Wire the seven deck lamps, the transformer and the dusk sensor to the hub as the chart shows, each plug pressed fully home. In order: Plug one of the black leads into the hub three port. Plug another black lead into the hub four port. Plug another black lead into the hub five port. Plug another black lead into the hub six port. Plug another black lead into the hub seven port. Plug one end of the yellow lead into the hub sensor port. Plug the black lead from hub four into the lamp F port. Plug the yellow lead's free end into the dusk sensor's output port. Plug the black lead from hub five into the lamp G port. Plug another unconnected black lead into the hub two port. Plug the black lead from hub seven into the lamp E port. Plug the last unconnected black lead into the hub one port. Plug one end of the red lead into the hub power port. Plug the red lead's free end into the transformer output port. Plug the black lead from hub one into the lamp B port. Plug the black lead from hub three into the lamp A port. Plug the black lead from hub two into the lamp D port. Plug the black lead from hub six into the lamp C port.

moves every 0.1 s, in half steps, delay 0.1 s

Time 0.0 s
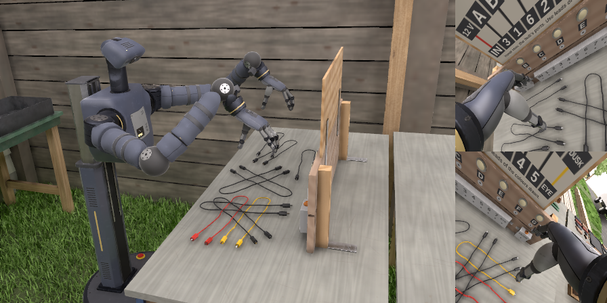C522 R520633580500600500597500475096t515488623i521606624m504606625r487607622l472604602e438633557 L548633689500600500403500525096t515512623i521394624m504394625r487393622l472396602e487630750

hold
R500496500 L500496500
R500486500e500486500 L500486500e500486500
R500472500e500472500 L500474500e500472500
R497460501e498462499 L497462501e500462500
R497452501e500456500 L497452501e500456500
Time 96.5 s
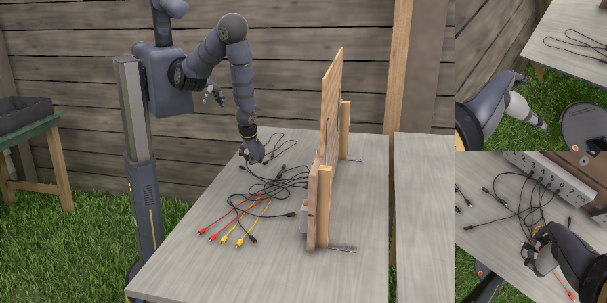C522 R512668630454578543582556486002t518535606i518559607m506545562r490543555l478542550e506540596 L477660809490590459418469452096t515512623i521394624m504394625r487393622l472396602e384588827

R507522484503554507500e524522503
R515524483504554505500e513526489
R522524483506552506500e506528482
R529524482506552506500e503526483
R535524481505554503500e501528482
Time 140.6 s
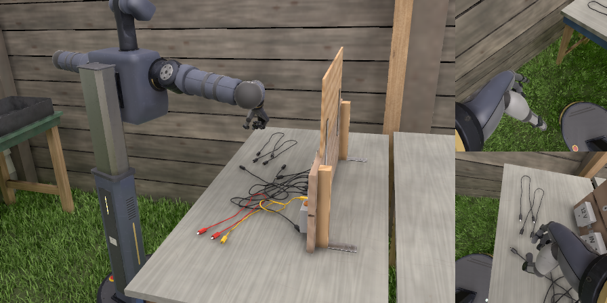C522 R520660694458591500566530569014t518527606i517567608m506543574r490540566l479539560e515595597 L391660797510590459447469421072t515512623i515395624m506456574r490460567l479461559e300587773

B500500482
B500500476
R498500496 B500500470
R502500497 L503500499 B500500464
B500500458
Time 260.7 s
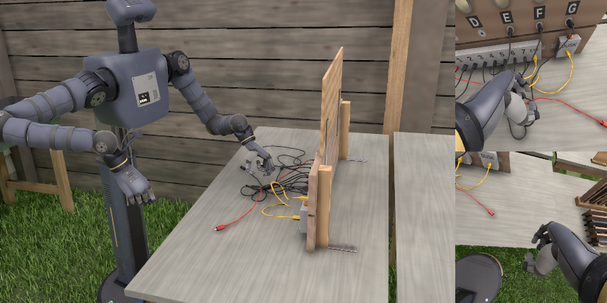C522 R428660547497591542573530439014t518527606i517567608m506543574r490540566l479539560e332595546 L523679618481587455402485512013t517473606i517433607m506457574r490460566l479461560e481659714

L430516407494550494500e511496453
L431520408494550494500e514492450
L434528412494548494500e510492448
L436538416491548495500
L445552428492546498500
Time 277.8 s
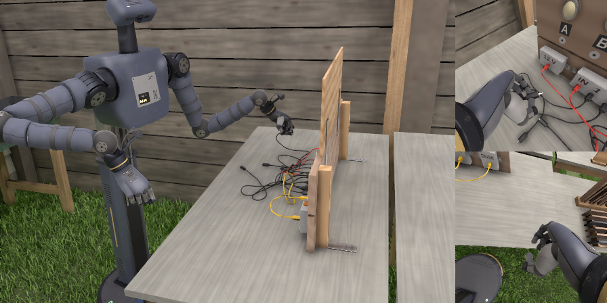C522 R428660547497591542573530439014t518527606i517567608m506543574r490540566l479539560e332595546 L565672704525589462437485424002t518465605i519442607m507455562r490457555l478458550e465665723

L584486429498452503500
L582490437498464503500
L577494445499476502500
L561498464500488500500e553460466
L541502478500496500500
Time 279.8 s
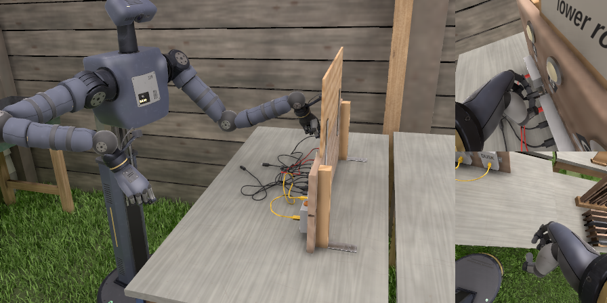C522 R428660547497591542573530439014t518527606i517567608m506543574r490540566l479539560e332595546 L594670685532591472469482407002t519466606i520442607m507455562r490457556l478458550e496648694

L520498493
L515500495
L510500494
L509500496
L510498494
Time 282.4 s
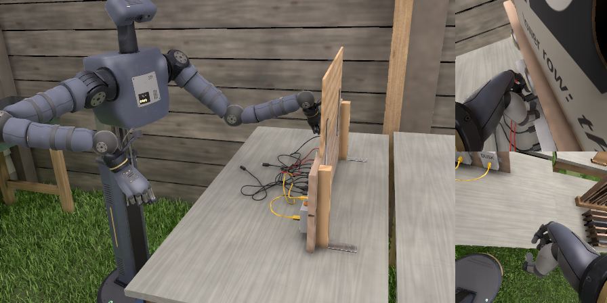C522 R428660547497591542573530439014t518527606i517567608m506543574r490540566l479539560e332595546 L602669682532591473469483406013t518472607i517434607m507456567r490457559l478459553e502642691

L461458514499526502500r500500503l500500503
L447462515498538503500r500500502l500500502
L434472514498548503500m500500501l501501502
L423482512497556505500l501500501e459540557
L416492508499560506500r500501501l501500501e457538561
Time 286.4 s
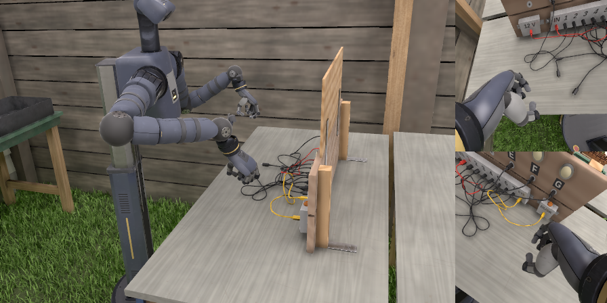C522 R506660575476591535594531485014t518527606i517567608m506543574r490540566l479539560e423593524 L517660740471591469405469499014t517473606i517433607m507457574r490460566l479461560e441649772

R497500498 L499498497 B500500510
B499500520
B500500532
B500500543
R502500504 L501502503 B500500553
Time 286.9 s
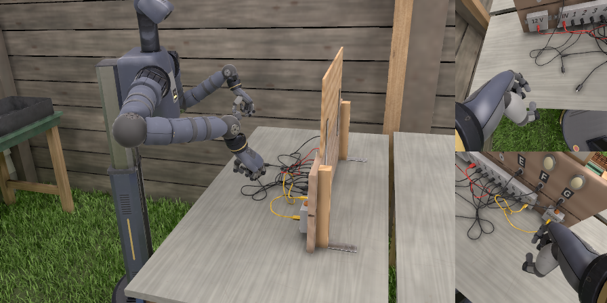C522 R512660582474591533595530493014t518527606i517567608m506543574r490540566l479539560e431595525 L511660747474591467405470491014t517473606i517433607m507457574r490460566l479461560e434649773

B500500561
L497500501 B500500567
L497500501 B500500572
B500500576
L499500502 B500500578
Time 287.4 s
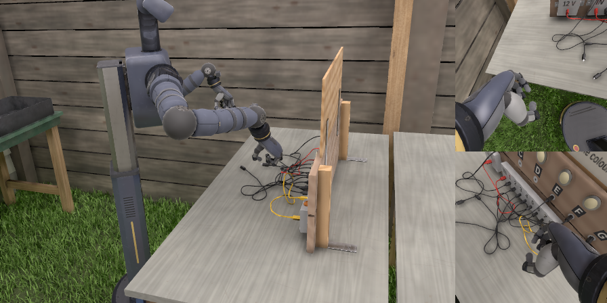C522 R527660605467591527594530513014t518527606i517567608m506543574r490540566l479539560e464594532 L490660766482591462409469471014t517473606i517433607m507457574r490460566l479461560e407649775

B500500578
B500500576
B500500572
B500500567
B500500560
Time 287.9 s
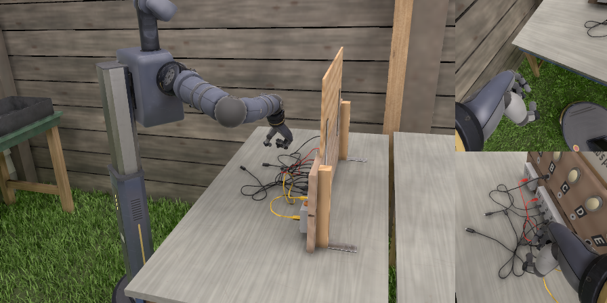C522 R540660643460591515585531542014t518527606i517567608m506543574r490540566l479539560e499594552 L454660785495591458423470444014t517473606i517433607m507457574r490460566l479461560e376649768

B500500552
L501498498 B500500543
B500500533
L503500499 B500500521
R501500498 B500500509
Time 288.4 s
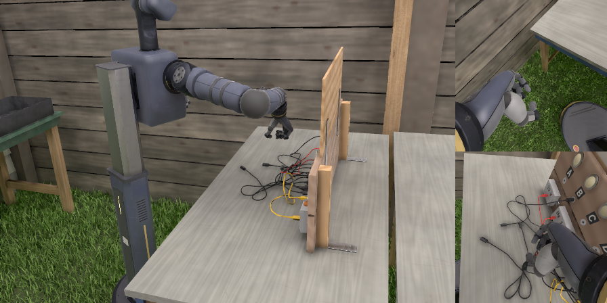C522 R541660664458591508577530556014t518527606i517567608m506543574r490540566l479539560e519594570 L434660790502591458433470432014t517473606i517433607m507457574r490460566l479461560e357649759

R500500496 L503500499
hold
hold
hold
hold
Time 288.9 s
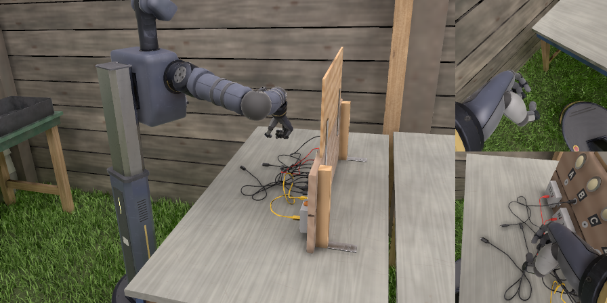C522 R541660665458591508577530556014t518527606i517567608m506543574r490540566l479539560e519595571 L433660790502591458434470432014t517473606i517433607m507457574r490460566l479461560e356649759

hold
Re496518500
Re489540498
Re487550499
Re484556500
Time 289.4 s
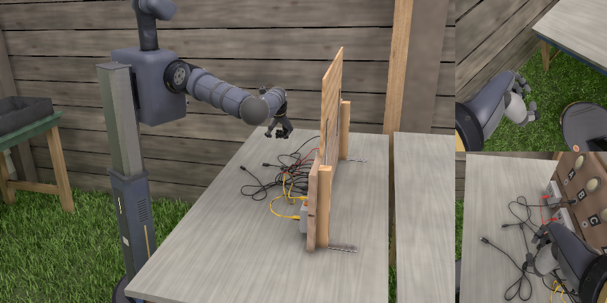C522 R541660665458591508577530556014t518527606i517567608m506543574r490540566l479539560e518600570 L433660790502591458434470432014t517473606i517433607m507457574r490460566l479461560e356649759

Re482562503
Re482564510
R503504507496502502500e496550519
R513516517489508510500e525530536
R526534531484518519500e541542560
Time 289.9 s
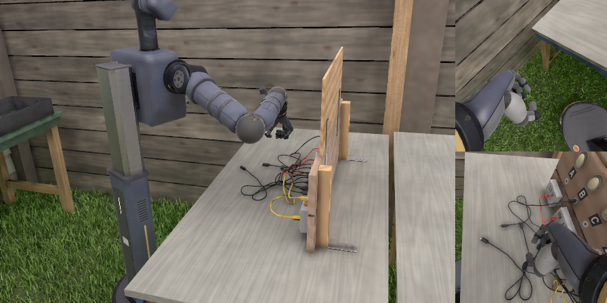C522 R542661666457590507577533555014t518527606i517567608m506543574r490540566l479539560e514615573 L433660790502591458434470432014t517473606i517433607m507457574r490460566l479461560e356649759

R537558548482530522500e536574584
R540580558490540517500
R535596558503550502500
R526602546516556481500
R514590531524554463500
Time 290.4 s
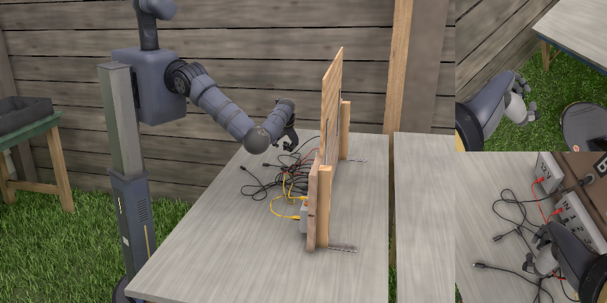C522 R550678678448584514584547527014t518527606i517567608m506543574r490540566l479539560e520633591 L433660790502591458434469432014t517473606i517433607m507457574r490460566l479461560e356649759

R506578525528550454500
R501566522524544452500
R498554520521538452500
R497534512515528463500
R498514503
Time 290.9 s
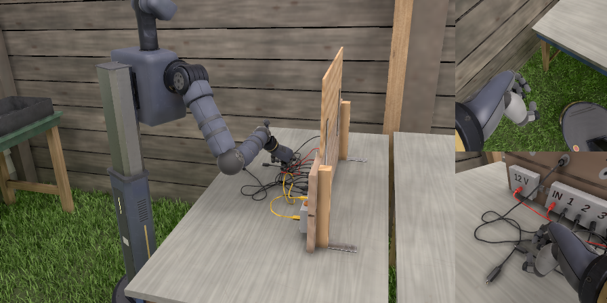C522 R553700688498587548599507491014t518527606i517567608m506543574r490540566l479539560e497652593 L433660790502591458434469432014t517473606i517433607m507457574r490460566l479461560e356649758

R499502497501504494500
R502500497
hold
hold
R502518513500506500500
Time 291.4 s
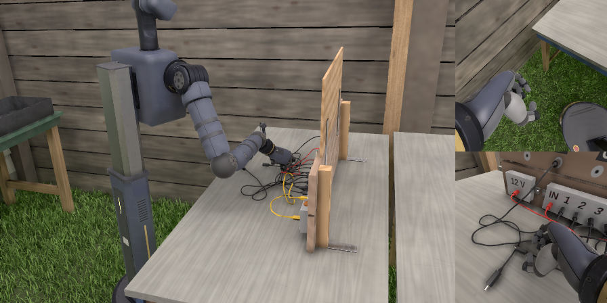C522 R554700688505587550599502488014t518527606i517567608m506543574r490540566l479539560e491655594 L433660790502591458434470432014t517473606i517433607m507457574r490460566l479461560e356649759

R503536523500512500500
R503538523500510500500
R502530513
R501524503
R500518500
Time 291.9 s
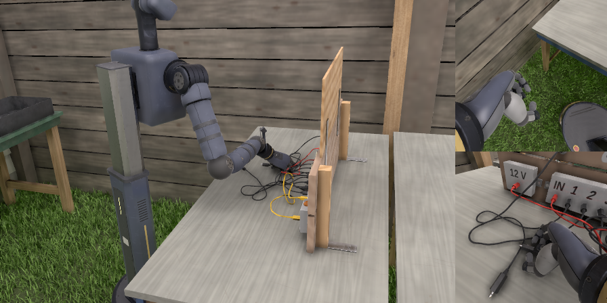C522 R554708692508587549598502482014t518527606i517567608m506543574r490540566l479539560e488660601 L433660790502591458434469432014t517473606i517433607m507457574r490460566l479461560e356649758

R498512499
hold
hold
Rt500503500i500497501
Rt500504500i500496501
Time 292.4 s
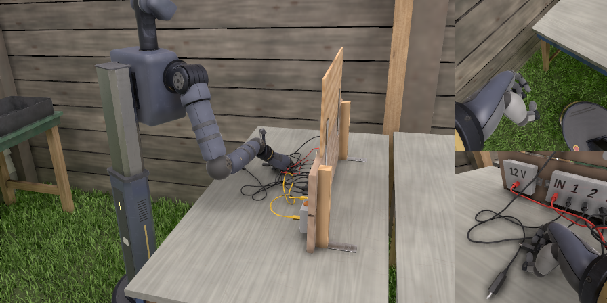C522 R555709692509586550598501482013t518527606i518567607m506543574r490540566l479539560e487660602 L433660790502591458434470432014t517473606i517433607m507457574r490460566l479461560e356649758

hold
Rt499503500i500495500
hold
Rt500502500
Rt500497500i501495500
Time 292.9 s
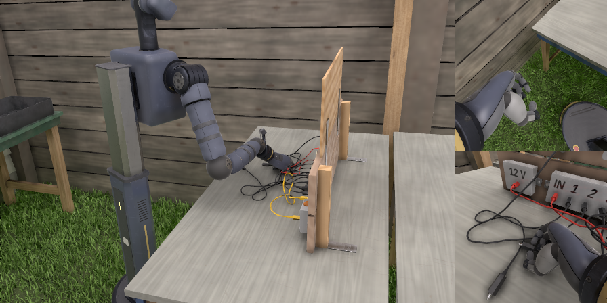C522 R555709692509586550598501482007t518532606i518564607m506543574r490540566l479539560e487660602 L433660790502591458434470432014t517473606i517433607m507457574r490460566l479461560e356649758

hold
hold
Ri500496501
Ri500496501
Ri500496500
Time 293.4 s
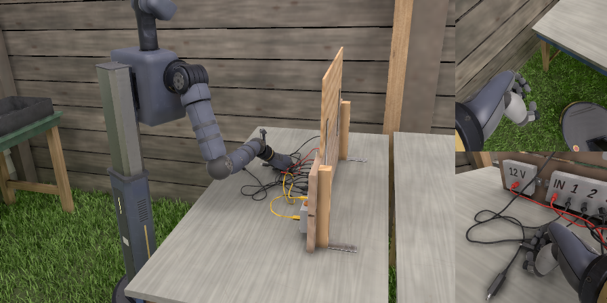C522 R555709692509586549598501481008t518529606i519561608m506543574r490540566l479539560e487660602 L433660790502591458434470432014t517473606i517433607m507457574r490460566l479461560e356649758

Ri500495500
Ri500495500
Ri500495500
Ri500499499
Rt500509497i501492496m500500499r500500499l500500499
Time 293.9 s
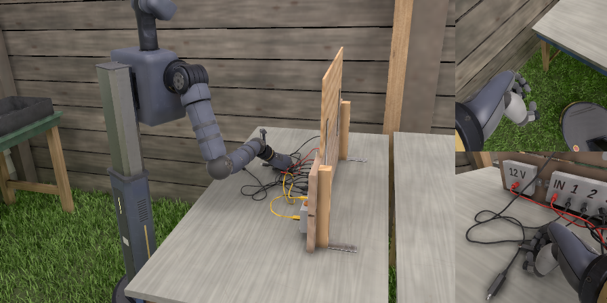C522 R555709692509586550598501482007t518529606i518558608m506543574r490540566l479539560e487660602 L433660790502591458434470432014t517473606i517433607m507457574r490460566l479461560e356649758

Rt501517493i503486491m500500497r500500497l501500497
Rt502522490i504481488
Rt502520490i504481488m500500497r500500497
Rt502520489m500500497r500500497l501500498
R497508501m500500497l501500498
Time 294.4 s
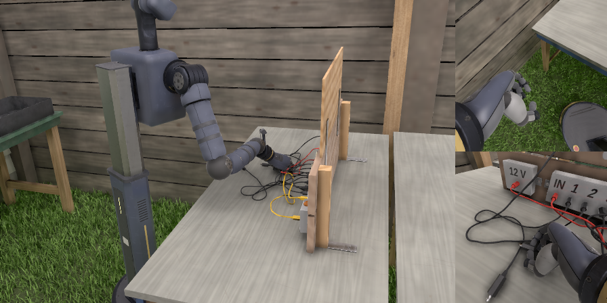C522 R555709692508586549598501482002t518533606i519556606m506543571r490540562l479539557e487660602 L433660790502591458434470432014t517473606i517433607m507457574r490460566l479461560e356649758

Ri504481488m500500497r500500497l500500498
Rt502520488i504480488m500500497r500501497l500500498
hold
R497502501m500500497r500501497l500501498
R497494501e509496493
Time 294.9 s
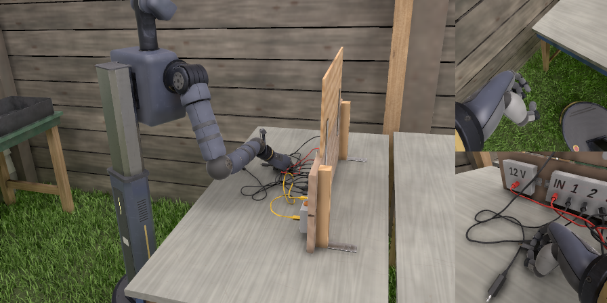C522 R555709692508587549598501481001t518534606i519557607m506543566r490541559l479539554e487660602 L433660790502591458434470432014t517473606i517433607m507457574r490460566l479461560e356649758

R500484500
R499470502501502503500t502519488i504480488m500501498r500501499l500501498
R499456502500508512500t502515491i503484491r500501499
R498444503498514522500t501510494i502488494m500501498r500501498
R498440511498524534500t501511494m500501498r499501499l500501499
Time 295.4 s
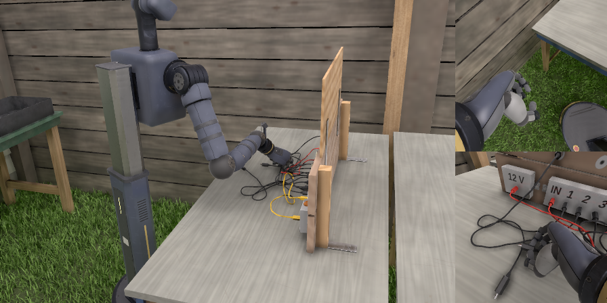C522 R554701692505587549597507477002t517534607i519557608m506544563r490542556l478541551e489660602 L433660790502591458434470432014t517473606i517433607m507457574r490460566l479461560e356649759

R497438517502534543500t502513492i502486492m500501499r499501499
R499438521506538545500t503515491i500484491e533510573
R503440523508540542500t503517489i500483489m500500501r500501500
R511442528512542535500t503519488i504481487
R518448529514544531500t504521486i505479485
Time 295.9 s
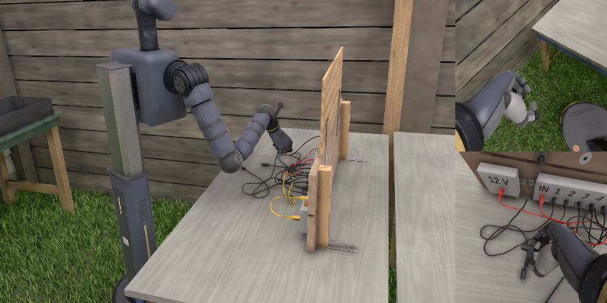C522 R554686696490584553579539452003t517533607i518556608m506545562r490543555l478542550e497662618 L433660790502591458434470432014t517473606i517433607m507457574r490460566l479461560e356649759

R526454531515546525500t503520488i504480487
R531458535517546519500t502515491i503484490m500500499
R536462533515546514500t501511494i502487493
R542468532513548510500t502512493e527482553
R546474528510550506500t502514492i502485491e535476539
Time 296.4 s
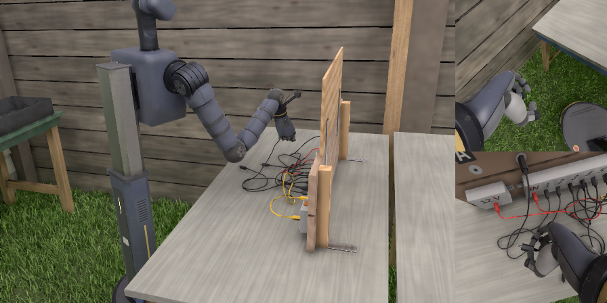C522 R561674706499574568543561434002t517533607i520556608m506545562r490543555l478542550e501661640 L433660790502591458434470432014t517473606i517433607m507457574r490460566l479461560e356649759

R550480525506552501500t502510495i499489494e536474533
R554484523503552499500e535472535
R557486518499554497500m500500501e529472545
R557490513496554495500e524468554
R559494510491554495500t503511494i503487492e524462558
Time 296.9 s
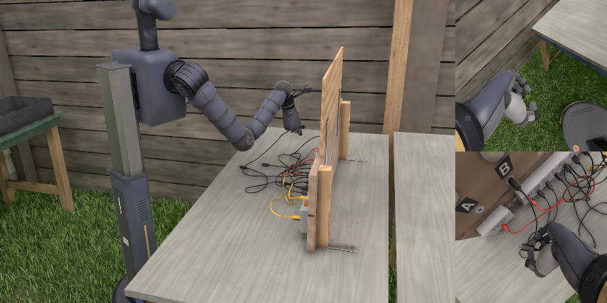C522 R578668713535571562502565424002t516534607i518556609m506545562r490543555l478542550e510654651 L433660790502591458434470432014t517473606i517433607m507457574r490460566l479461560e356649759

R561498504488550497500t503513493i503486491e529456557
R562500497487544499500t503515491i504484489e527452556
R558504493489532498500t503517490i504482488
R552508491494518499500t503519488i505481486
R538510490t503521487i505479485
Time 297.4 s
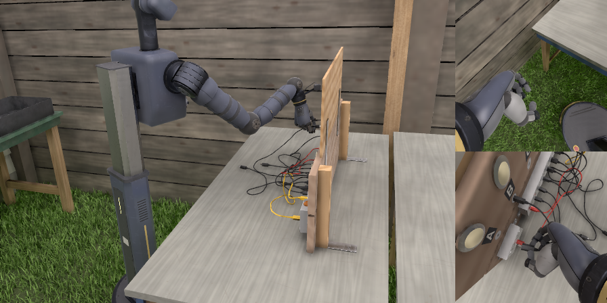C522 R595668712556575537474558423002t516534607i519556608m506545563r490543555l478542550e517642665 L433660790502591458434470432014t517473606i517433607m507457574r490460566l479461560e356649759

R524506491
R510504494t503519489i504481486
Rt503514492i504484490m500500499
Rt502510495i502488493r500501499
R501500498t502509495i502489493
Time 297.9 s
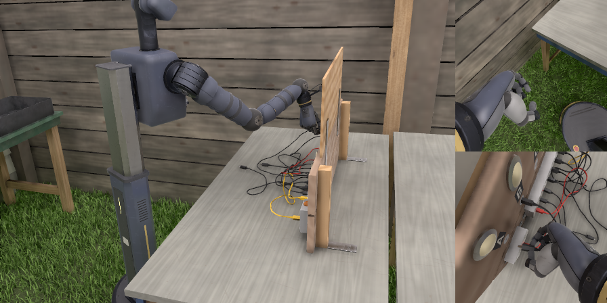C522 R600670711556575536473557423002t516534606i519556608m506545562r490543555l478542550e520639666 L433660790502591458434470432014t517473606i517433607m507457574r490460566l479461560e356649759

R501500498
R500500500500502500500i499489493m500500501r500499500
hold
Ri496491494
hold
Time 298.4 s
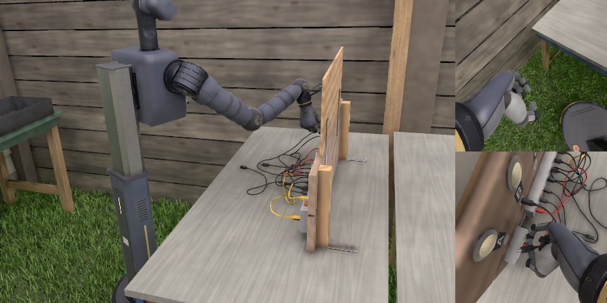C522 R600670711557575535472557423000t514534606i526554608m506545562r490543555l478542550e520638666 L433660790502591458434470432014t517473606i517433607m507457574r490460566l479461560e356649759

hold
Rt504510495i502488494r500500501
hold
hold
hold
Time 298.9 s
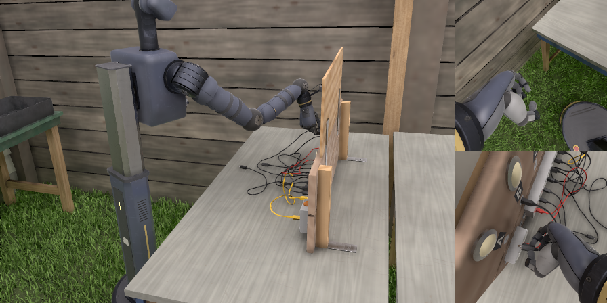C522 R600670711557575535472557423002t516534606i518557609m506545563r490543556l478542550e520638666 L433660790502591458434470432014t517473606i517433607m507457574r490460566l479461560e356649759

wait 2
R501500498
R505498499502506504500
R511498497502512508500
R514496497504516509500
R514498497504514509500
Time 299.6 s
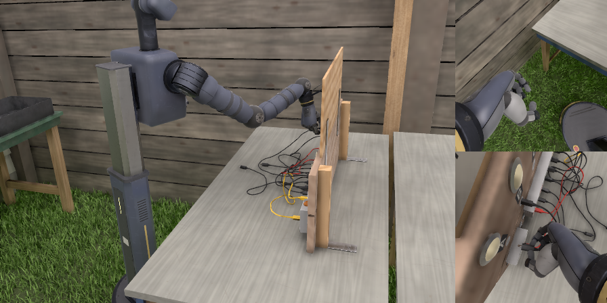C522 R602670710556576533466557425002t516534606i519557609m506545563r490543556l478542550e521636668 L433660790502591458434470432014t517473606i517433607m507457574r490460566l479461560e356649759

R517498494501508505500
R522498490
R521500492500502500500
R516500493
R512498495
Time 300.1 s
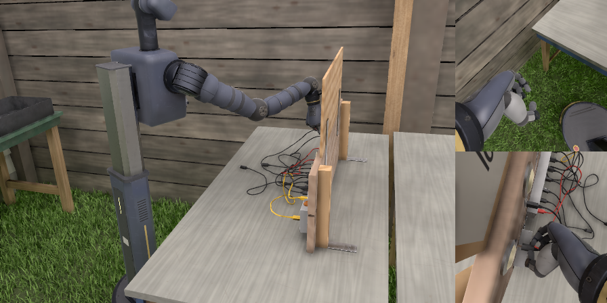C522 R606669708555578530459557428002t516534606i519557609m506545563r490543556l478542550e525629670 L433660790502591458434470432014t517473606i517433607m507457574r490460566l479461560e356649759

R509500496
R514498497t502511494i502487492
R516498496t503513493i503485491
R519496495t503515492i503483490
R522498494t504516491i502481488
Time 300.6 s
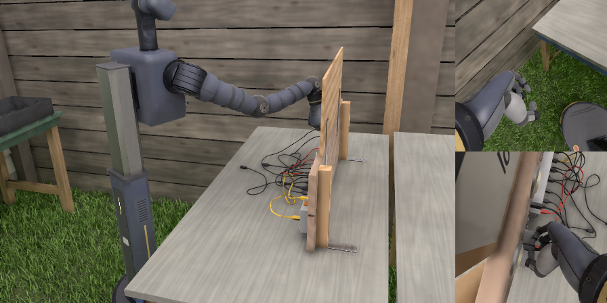C522 R609669708555578530459556428001t516535606i520557609m506545563r490543556l478542550e527626670 L433660790502591458434470432014t517473606i517433607m507457574r490460566l479461560e356649759

R520498493t504518490i504479486
R521496492t505520489i505478484
R520498493
R517498494
hold
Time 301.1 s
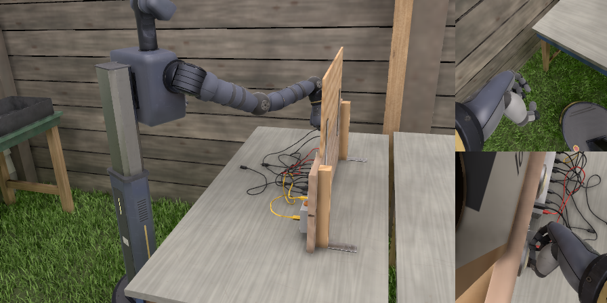C522 R610669708555578530459556428000t514536605i518557609m506545563r490543556l478542550e528624670 L432660790502591458434470432014t517473606i517433607m507457574r490460566l479461560e356649758

R516496496
hold
hold
R509498496t505515492i504482489
R501500498t501505498i501493497
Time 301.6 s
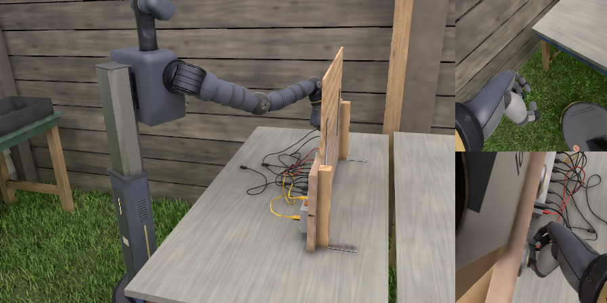C522 R610669707555578530459556428000t514536605i518557609m506545563r490543556l478542550e528624670 L432660790502591458434470432014t517473606i517433607m507457574r490460566l479461560e356649759

Rt500499500i500501500
R503500499t500498500i500502500
R502500501t500497500i500502499
Rt500496500i500503499
R496494500t501491501i499509499m500499505r500499502l501498502 L500500500
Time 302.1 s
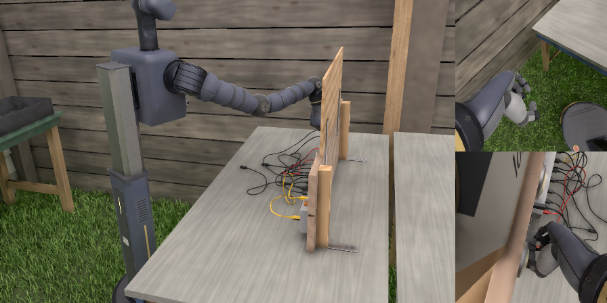C522 R610669707555578530459557428005t514533605i518560609m506545563r490543556l478542550e528625670 L433660790502591458434470432014t517473606i517433607m507457574r490460566l479461560e356649759

R489488498500498500500t503493502i499509499m500499506r500498506l501498505
R481478493500494500500t503497501i499505499m500500506r500499505l501497505
R475470492499490502500m500500506r500499503l500499506
R473466495496480502500i500498500m500500505r500500502
R470470499493468500500t501500500i500499500m500499504r500500502
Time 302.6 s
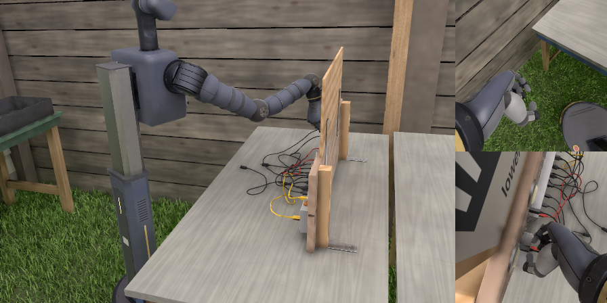C522 R607665706554578532462556427015t516526606i517568608m506544570r490541561l479539556e526630668 L433660790502591458434469432014t517473606i517433607m507457574r490460566l479461560e356649759

R468478499491458499500r500500502l501500502
R463484499490450501500m500500501r500500502
R460492502490448501500m500500501r500500502e491534460
R458500501489448498500r500500502
R457506498490448497500
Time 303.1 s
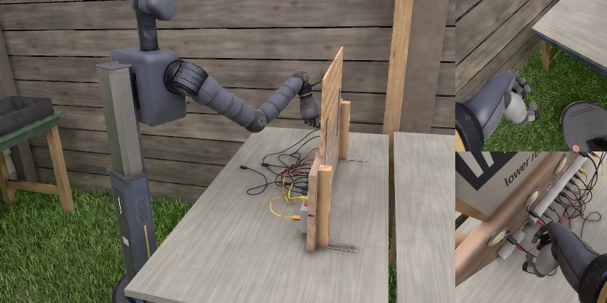C522 R595659707536582545499549413014t517527606i517567608m506543574r490541564l479539559e523638661 L433660790502591458434469432014t517473606i517433607m507457574r490460566l479461560e356649759

R457508498490448497500r500499501
R457512498491448495500r500499501
R458514496492448493500
R458516496492448493500
R461516495492448493500e491518441
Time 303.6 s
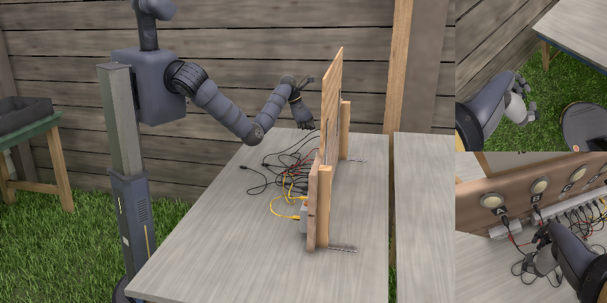C522 R583662706516584551544540420014t517527606i517567608m506543574r490540566l479539559e519648648 L433660790502591458434470432014t517473606i517433607m507457574r490460566l479461560e356650759

R461520495494448494500e491514437
R459520494495448492500
R459522494496448491500
R462522494498448492500
R464522495499448490500
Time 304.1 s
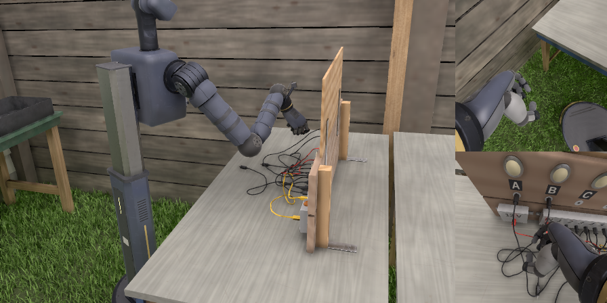C522 R571668705497587550580532449014t517527606i517567608m506543574r490540566l479539559e516652631 L433660790502591458434469432014t517473606i517433607m507457574r490460566l479461560e356649759

R464524495499448490500
R464526495501448491500
R464526495502448489500
R464526495503448490500e492488435
R464528495503448490500
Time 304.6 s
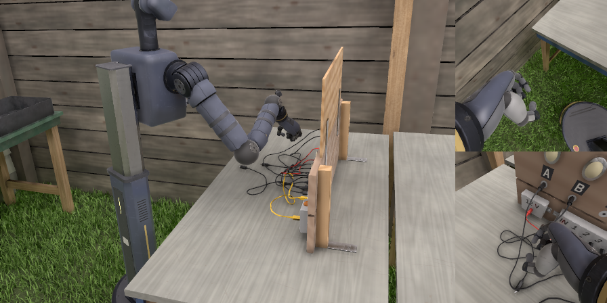C522 R561674703484588545597523489014t517527606i517567608m506543574r490540566l479539559e512652615 L433660790502591458434469432014t517473606i517433607m507457574r490460566l479461560e356649759

R466530494505448491500
R468530495505448491500
R470532496507448492500
R470534496507448492500
R473538498508448495500
